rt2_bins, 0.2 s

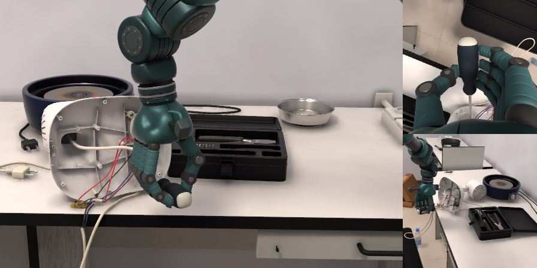R 374 442 87, -9 -14 -99, -41 91 -9, 24, tips 0 -24 145, 35 19 146, 12 20 146, -12 18 146, -35 15 146. Camera -571 403 510, 94 -1 -33, 0 -100 2

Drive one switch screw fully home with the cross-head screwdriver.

0 128 127 128 145 136 125 236 128 128 128 128 128 128 128 128 128 128 128 128 128 128 128
